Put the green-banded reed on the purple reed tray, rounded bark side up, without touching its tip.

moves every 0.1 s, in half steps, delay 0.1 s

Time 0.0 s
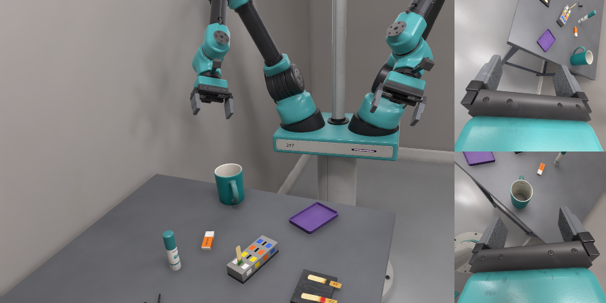C526 R480593507504564423413465467094 L599596474453560435412467534094

hold
R500500500500490512500 L500500500492510489500
R500500500499476531500 L500500500481526473500
R500500500496460549500 L500500500468540457500
R500500500495446566500 L500500500458554442500
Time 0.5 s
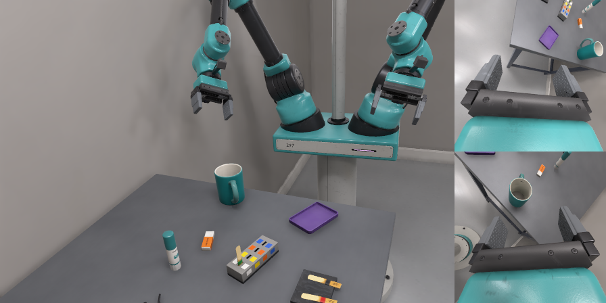C526 R481593507503564423424451456094 L599596474453560435414483547094

R498500500496440574500 L500500500453560435500
R500500500497438576500 L500500500450562433500
R500500500497438576500 L500500500450562433500
R500500500497438576500 L500500500452562433500
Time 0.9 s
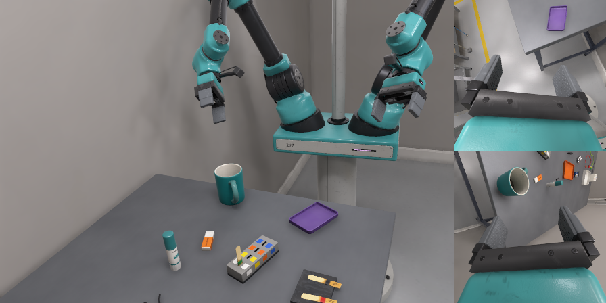C526 R480593507504564423486424437094 L599596474453559435449542575094

R500500500496440574500 L500500500452560433500
R500500500496440574500 L500500500452562433500
R500500500497438576500 L500500500452562433500
R500500500497438578500 L500500500450562433500
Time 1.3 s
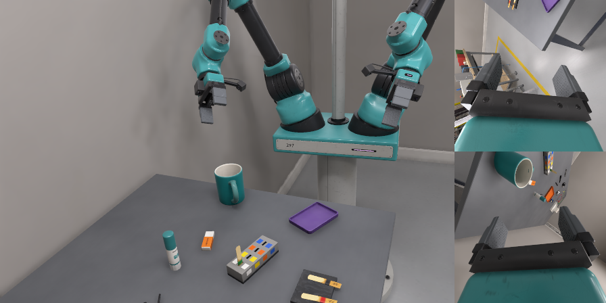C526 R480593507504564423555435449094 L599596474453560435515578561094

R500500500497438576500 L500500500450562433500
R500500500496438574500 L500500500452562433500
R500500500496438574500 L500500500452562433500
R500500500497440576500 L500500500452560433500
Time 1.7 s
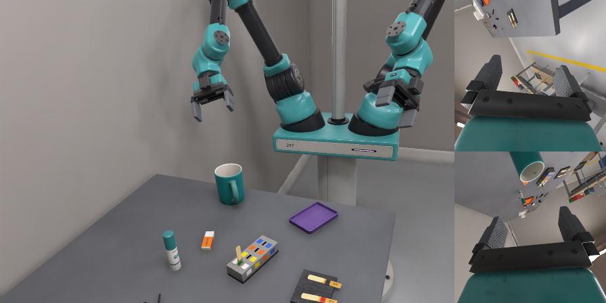C526 R480593507504564423597480488094 L599596474453560435572568510094

R500500500495440576500 L500500500452560433500
R500500500496438574500 L500500500452562433500
R498500500497438576500 L500500500452564433500
R500500500495438576500 L500500500450562433500
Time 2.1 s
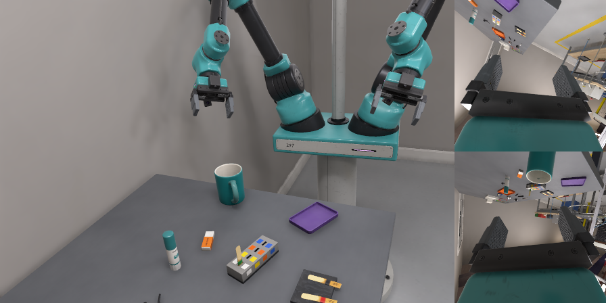C526 R480593507504564423588535533094 L599596474453560435587519455094

R500500500495444568500 L500500500450562433500
R500500500497454557500 L500500500452562431500
R500502476501464540500 L500500500457554440500
R502506441504468526494 L500500500463546451500
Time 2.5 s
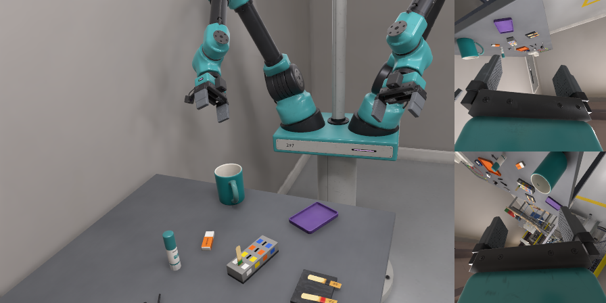C526 R480593507504564423544568559094 L599596474453560435552459425094

R504512416507472517500 L500500500477530469500
R505512408507472517492
R507514408507470519500
R509516409509472519494 L500500500500500500500
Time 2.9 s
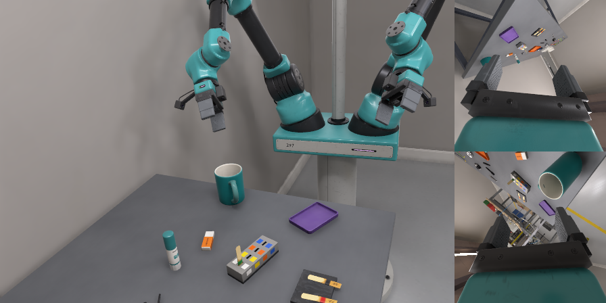C526 R481595489511569428518569570083 L599596474453559435529440425094

R512518413510474521500
R512520415510474523494
R512520417510474523500
R514522416510476523493
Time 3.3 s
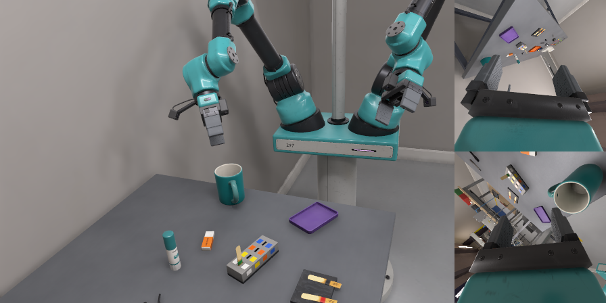C526 R483600467514577438489563577071 L599596474453559435528440425094

R515524418510478525500
R517524420511478527492
R519524422511478527500
R520524424511480527492
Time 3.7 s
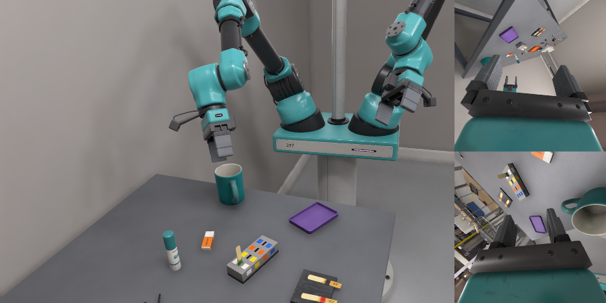C526 R487605449508585447464552578055 L599596474453559435529440425094

R520524426509482529500
R522524427509484531491
R523524431509486531500
R525524431510486533489
